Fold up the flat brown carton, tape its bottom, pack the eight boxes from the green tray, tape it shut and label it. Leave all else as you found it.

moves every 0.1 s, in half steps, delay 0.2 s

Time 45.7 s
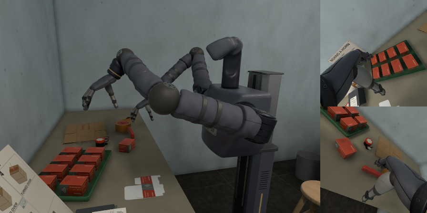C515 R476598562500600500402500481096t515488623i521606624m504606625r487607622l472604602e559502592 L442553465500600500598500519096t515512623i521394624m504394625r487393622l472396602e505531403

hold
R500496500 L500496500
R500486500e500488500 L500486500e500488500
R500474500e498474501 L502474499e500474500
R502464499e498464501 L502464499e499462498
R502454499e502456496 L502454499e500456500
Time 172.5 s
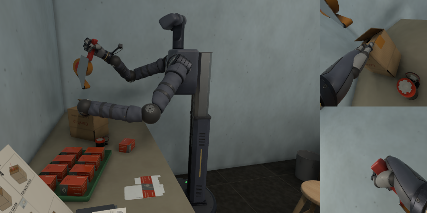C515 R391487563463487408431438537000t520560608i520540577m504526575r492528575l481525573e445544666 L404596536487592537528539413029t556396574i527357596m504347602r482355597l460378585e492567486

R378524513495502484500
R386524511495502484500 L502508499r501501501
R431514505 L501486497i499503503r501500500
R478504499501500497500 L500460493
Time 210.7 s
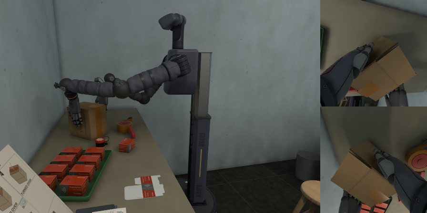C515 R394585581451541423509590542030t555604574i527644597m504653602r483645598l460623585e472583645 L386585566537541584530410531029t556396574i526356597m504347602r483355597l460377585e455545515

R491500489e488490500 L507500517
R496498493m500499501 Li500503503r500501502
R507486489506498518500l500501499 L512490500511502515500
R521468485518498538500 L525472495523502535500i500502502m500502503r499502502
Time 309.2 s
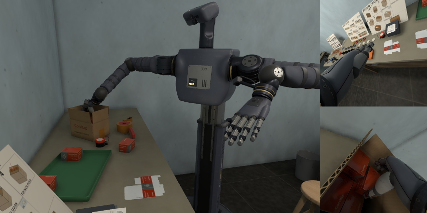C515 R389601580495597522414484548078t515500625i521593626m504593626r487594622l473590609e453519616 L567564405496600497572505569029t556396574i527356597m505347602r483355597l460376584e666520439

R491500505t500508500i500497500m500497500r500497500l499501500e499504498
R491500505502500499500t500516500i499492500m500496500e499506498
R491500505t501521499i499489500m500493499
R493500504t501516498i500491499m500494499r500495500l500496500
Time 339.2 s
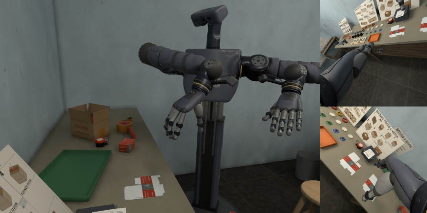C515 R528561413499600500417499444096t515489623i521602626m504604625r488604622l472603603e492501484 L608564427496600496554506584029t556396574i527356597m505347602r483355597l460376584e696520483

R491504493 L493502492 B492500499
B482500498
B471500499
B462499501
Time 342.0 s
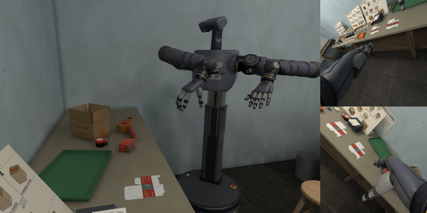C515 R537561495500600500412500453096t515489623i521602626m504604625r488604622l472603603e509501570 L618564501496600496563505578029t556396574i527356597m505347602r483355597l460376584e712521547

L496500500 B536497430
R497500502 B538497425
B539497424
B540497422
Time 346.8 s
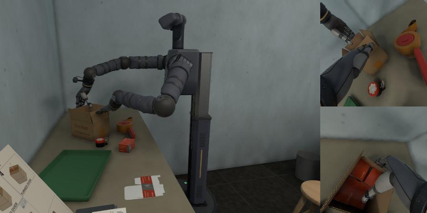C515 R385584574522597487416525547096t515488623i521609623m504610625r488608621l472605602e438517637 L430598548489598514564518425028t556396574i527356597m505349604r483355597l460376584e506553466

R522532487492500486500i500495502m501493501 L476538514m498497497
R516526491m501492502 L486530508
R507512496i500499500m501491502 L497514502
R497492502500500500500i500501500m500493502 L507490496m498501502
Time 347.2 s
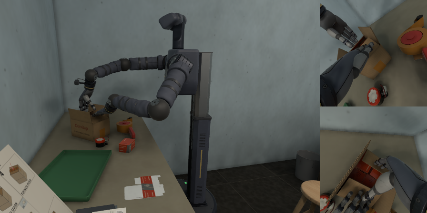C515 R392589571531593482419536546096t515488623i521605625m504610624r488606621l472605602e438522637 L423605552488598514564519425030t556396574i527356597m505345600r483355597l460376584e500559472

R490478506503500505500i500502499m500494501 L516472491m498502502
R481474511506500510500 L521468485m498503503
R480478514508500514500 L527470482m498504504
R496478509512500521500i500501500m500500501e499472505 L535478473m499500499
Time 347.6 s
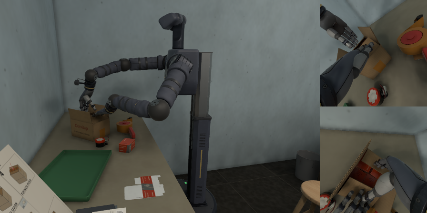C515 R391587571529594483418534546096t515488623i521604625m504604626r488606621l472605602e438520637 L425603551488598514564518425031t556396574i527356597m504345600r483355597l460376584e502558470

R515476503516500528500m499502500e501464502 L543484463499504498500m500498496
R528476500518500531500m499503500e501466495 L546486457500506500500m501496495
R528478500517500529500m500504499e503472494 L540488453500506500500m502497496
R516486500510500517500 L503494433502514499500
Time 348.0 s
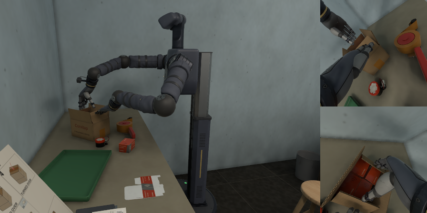C515 R390582573514599492414516549096t515488623i521606624m504602626r488606621l472605602e438514637 L432598545488598513563518424028t556396574i527356597m503350606r483355597l460376584e508551464

R504500500503500505500 L462502411502522499500
R497506499 L440504401503526501500m500497496
R497506499 L437504405505528501500
R500504500 L436502410505528501500
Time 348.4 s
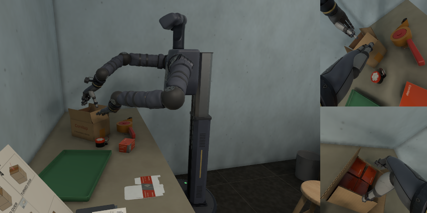C515 R393579574500600500413500549096t515488623i521606624m504606625r488606621l472605602e438511636 L431596528490598515553518417028t556396574i527356597m505350606r483355597l460376584e514543459

L430502423504528502500
R501504502 L414502467502524503500
L398504511500518500500e387520564
R497506502 L391504536497516499500e376506577
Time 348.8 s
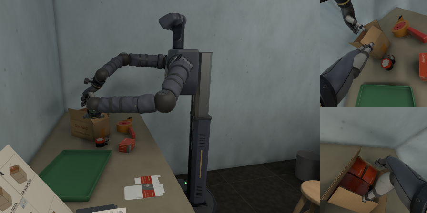C515 R393580573500600500413500549096t515488623i521606624m504606625r488606621l472605602e438511636 L416597510492597522534523409028t556396574i527356597m504350606r483355597l460376584e499550467

L399502541497514502500e386494583
L442502527
L482498508498502501500
L501500497
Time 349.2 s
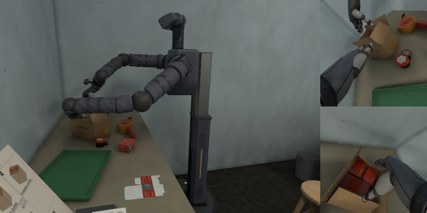C515 R392581574500600500413500549096t515488623i521606624m504606625r488606621l472605602e438511636 L395598517495597523523524406028t556396574i527356597m504350606r483355597l460376584e477550482

R503500498
hold
hold
R499500503 L498500501
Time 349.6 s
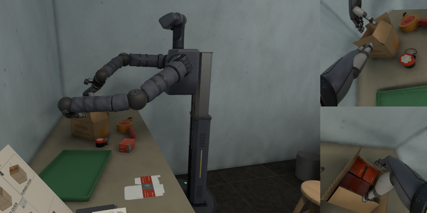C515 R393581573500600500413500549096t515488623i521606624m504606625r488606621l472605602e438512636 L394598517494597523523523405028t556396574i527356597m504350606r483355597l460376584e477550483

L498500501
R500498500
hold
hold
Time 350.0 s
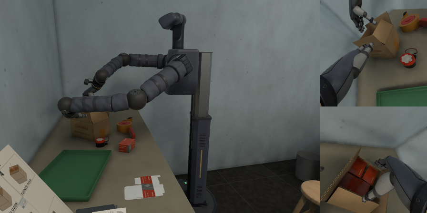C515 R393581574500600500413500549096t515488623i521606624m504606625r488606621l472605602e438512636 L394598517494597522523523405028t556396574i527356597m504350606r483355597l460376584e476550483

hold
hold
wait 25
R504526507 L492500510
R508550514 L484502521
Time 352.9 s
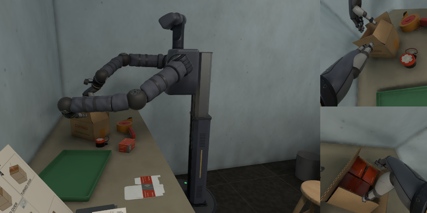C515 R393581574500600500413500549096t515488623i521606624m504606625r488606621l472605602e438512636 L394598517494597522523523405028t556396574i527356597m504350606r483355597l460376584e476550483

R505554513501500502500 L480504526
R503548510 L482504524
R505544504501500502500 L482502524
R503542501502500503500t500502501 L482502520500498500500
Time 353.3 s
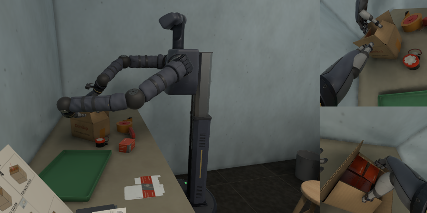C515 R394590576499600500413499549096t515486622i521606624m504607625r488606621l472605602e438517637 L390598521495597523523523405028t556396574i527356597m504350606r483355597l460376584e472550487

R501542502t500503501e502516487 L481502523
R501544502501498502500e502514487 L483502526502500499500
R501534502m499498501e501516495 L498496536
R501520502502500499500t500501500e502514499 L517490545
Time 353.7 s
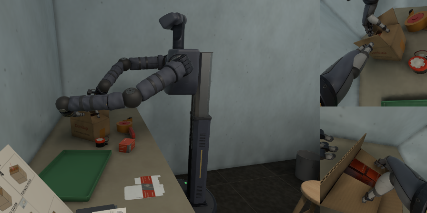C515 R394597576497600501413497549096t515488623i521606624m504607625r488606621l472605602e438521635 L387599527494597523523523406028t556396574i527356597m504350606r483355597l460376584e468550492

L528494548i500499499
Rt501503501 L528502551498500501500i501499499
Rm500500501 L520512558489500497500i503497496
Rt501503501 L513516557481502495500
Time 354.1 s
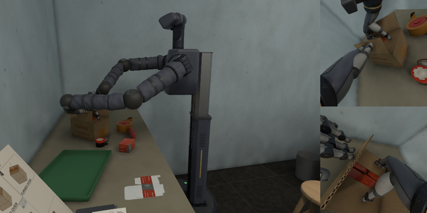C515 R394599576497600502413497549096t515487622i521606624m504606625r488606621l472605602e438521635 L390597534495597523524524406027t556396574i524358599m504350606r483355597l460376584e472552489

Rt502503500 L505514541485502497500i505499498
Li505499498m501497495
Rt501504501 Li504498497m501496495
Rt501505501m500499500 Li504498496m502496494
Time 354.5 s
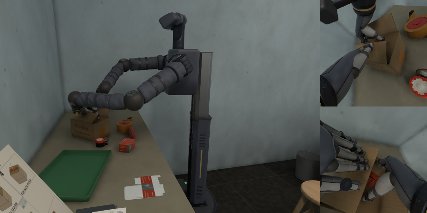C515 R394599576497600502413497549096t515488623i521606624m504606626r488606621l472605602e438521635 L393599544496599515525515404027t556396574i525357598m503350606r483355597l460376584e472553489

Li504498496m502496494
Li504498496m502496494
Li504498495m502497494
Li504497494m501497494
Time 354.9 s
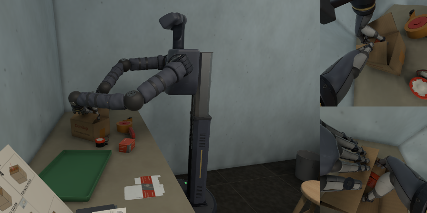C515 R394599576498600501413497549096t515488622i521606624m504608625r488606621l472605602e438521635 L393600544496599515525515404028t556396574i526358599m505348604r483355597l460376584e472553489

Li504496493m501497493
Rt501504501m500497500 L499504503i504496492
Li503496492m500499497
Rt501504501 Li503496492m499502503
Li503496492m499502504
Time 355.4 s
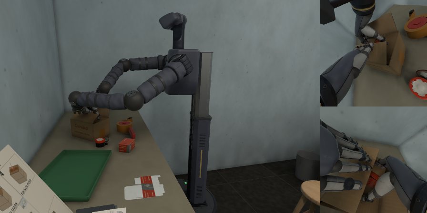C515 R394599576498600501413497549096t515488622i521606624m504607625r488606621l472605602e438521636 L393600544496599514525515404031t556396574i527355595m505345598r483355597l460376584e472553490

L498504501497502499500i503497492
Rm499497501 Li503496492m500499500
Li502498493m500501502
Li499501501
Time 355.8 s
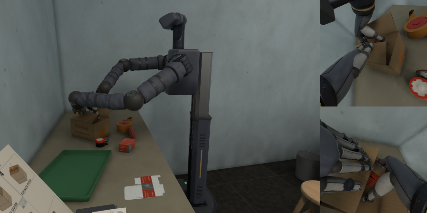C515 R394599576497600501413497549096t515488622i521606624m504607625r488606621l472605602e438522636 L393600544496599514525515404033t556396574i530351587m504345600r483355597l460376584e472553490

Rm500496502 Li497504508m501502502
Li497505509m502502502
R499514503 Li498503506m502502503
R500494504 L497506502
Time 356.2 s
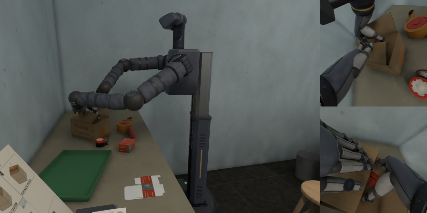C515 R394599576497600501413497549096t515488622i521606624m504607625r488606621l472605602e438521635 L393599544496599514524515404032t556396574i528352591m503346601r483355597l460376584e472553490

R500470504m499496501 L497508502495502499500i499503504
R500448504 L496508505494502497500i499505506m502502502
R503434505500500500500t499498500m500500499e497456515 Li499505506m501502502e494496506
R502426508498500497500t499496500m500502499e498452517 L500506504492500498500i499504505
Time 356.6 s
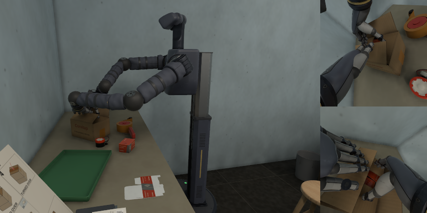C515 R394593577497600502413497549096t516492623i521606624m504603627r488606621l472605602e438518637 L393600545497599514524514404031t556396574i527355595m506346601r483355597l460376584e471553490

R503424510497500495500m500503499e500454523 L499508503m499501500
R524452533498482497500 L497514506492500498500i500503504m499502501
R549490564500458500500 L495522507489500497500
R566512584500446500500 L495524507489500497500m499503503
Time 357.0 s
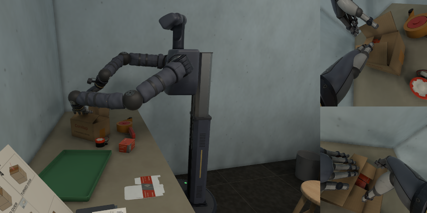C515 R397578580499600501410499544096t515488623i521606624m504606625r488606621l472605602e438508645 L393600545497599511524512404030t556396574i527356597m506346601r483355597l460376584e471552491

R569514587500442500500e522482633 L497522506i499505505
R569512582501442502500e534482629 L497524502i498505505m498503503
R570514580500444500500e545492629 L497524499m498502503
R570514580500444500500e559498632 L496524498i499501501
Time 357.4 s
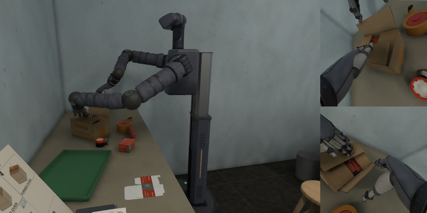C515 R412581599497600500400497502096t515488623i521606624m504607625r488606621l472605602e442504674 L392604547498600509523509403028t556396574i527359600m506348602r483355597l460376584e469553493

R568514581500444500500e572500627 L495524499i499501500m497502503
R546510554500464500500 L497518499i499501500
R516504519500486500500 Li498500499m497503504
L496516498m497503504
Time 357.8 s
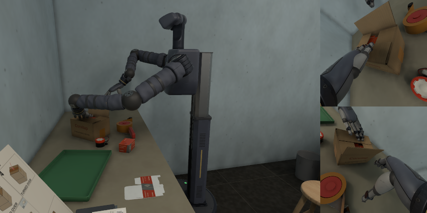C515 R426583614496600499406496466096t515488623i521606624m504606625r488606621l472605602e455504698 L392606547497600509523510403029t556396574i527359599m505346600r483355597l460376584e469554494

R494502497 Li499499499
hold
Li499500500r499501501
Li499500501
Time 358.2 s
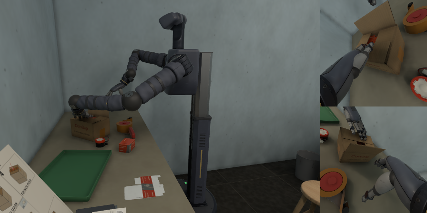C515 R426583614496600499407496464096t515488623i521606624m504606625r488606621l472605602e456504699 L392607547497599510523510403031t556396574i526357596m505344599r483354596l460376584e469554494

Li500500501m498506507r499501501
Li500501502
hold
Lm498507508r499501502
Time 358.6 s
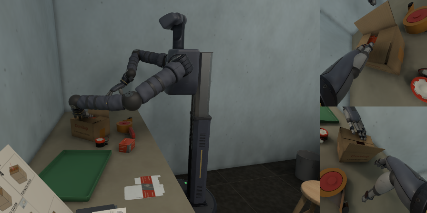C515 R426583614496600499407496464096t515488623i521606624m504606625r488606621l472605602e456504699 L392607547497599510523510403031t556396574i526356596m504344599r482355597l460376584e469554494

Li501501501
Rt502501501i500501499 Lm498508509r500501501
Rt527518502i501506497m500506499r500502500
Rt553548493i503524487m500519496r499511496l498503498 Lm497508509
Rt555575473i505534478m501530490r497519492l495505496
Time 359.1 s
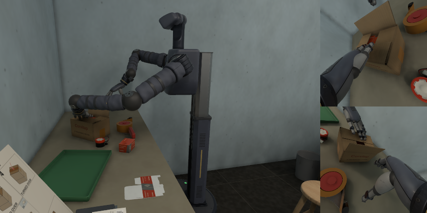C515 R426583614496600499407496464096t518489623i521605625m504607625r488606621l472605602e456504699 L392606547497599510523510403030t556396574i526357597m505345600r482356598l460376584e469554494

Rt523587456i505529478m501535481r496525486l491512490 Lm497508508
Rt489569459m501522485r496525482l490517484 Lm497509509r500499498
Rt478539477i501506493m500511491l493515485 Li500500499m497508508
Rt485515491i501506493m500506495r499509491l497507492 L500514496m497509509r500499497
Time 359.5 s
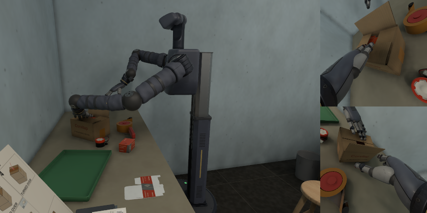C515 R426583614496600499407496464048t579577589i526636605m504644611r484631610l466611597e456504699 L392606547497599510523511403030t556396574i527357597m505346601r482356599l460376584e469554494

Rt493505497r499504496l499503496 Lr500499497
R493510495t495503499i500505494m500503497l499502497 Lr500499497
R482536478499500498500r500501499 Lm497509509r500498496
R473550462i500503496 Lr500497494
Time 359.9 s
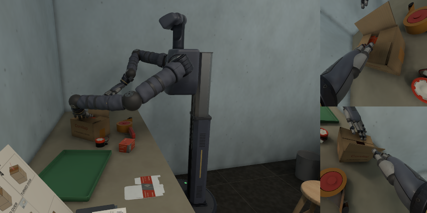C515 R426583614496600499407496464029t558603574i527640601m504653603r482645598l461620589e455505698 L392606547497599510523511403029t556396574i527357597m504346601r482356599l460376584e470554494

R469538455 Lr501496493
R471520454t501500500e470508453 Lm498510510r501496492
R474508455 Lr500496492
R474504455t499500500 Lr500499498
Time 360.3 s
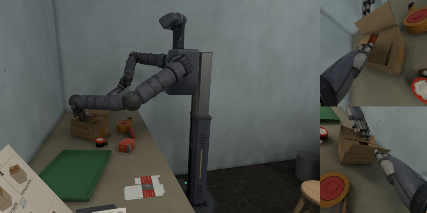C515 R420591606497600499407497464028t556604574i526641601m504653602r482645597l461621588e448510688 L392606547497599510523510403030t556396574i527357596m504345600r483354597l460376584e470554494

R474512455t497501500i502504495 Lm498511511r500502503
R472522456500500500500i503505494 Lm498511511r500504506
R474532460t499501500i505505493 Lm499511511
R480540465t501500500i505505493e485522462 Lm501511511
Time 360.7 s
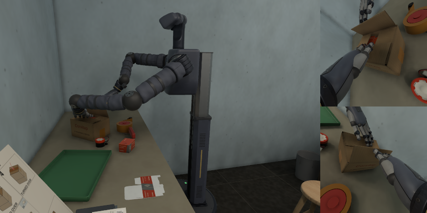C515 R416593597496600498406496465027t555604574i523640602m504653602r482645597l461621588e443512679 L392606548497599510524510403029t556396574i527357596m502346601r483353594l460376584e469554494

R485546474i506504493e487522466 Lm501511512
R488550484t501500500i506504493 L494506497491502496500m501511512
R493546492t501499500i505502494 L479486500488508495500m502511511
R496536498t499500500i503502495 L481480499490510494500e472466519
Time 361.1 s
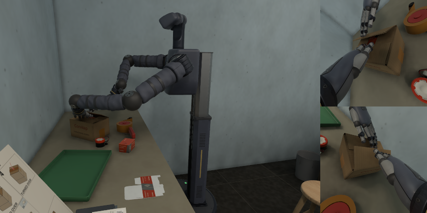C515 R412601591496600498406495466030t555604574i526643598m503654601r482645597l461621588e441518672 L392606547497599510524510403029t556396574i527357596m502346602r483355597l460376584e469554494

Rt497501500i500500498m502497503 L515498489503506498500m500509508e510494482
R499512503t494502500i498499503m502496505 L545518478518502503500m499504504
Rt498501500i497498504 L560528472525500504500m501503503
Rt502499500r499499502 L561530481525500504500m502502502
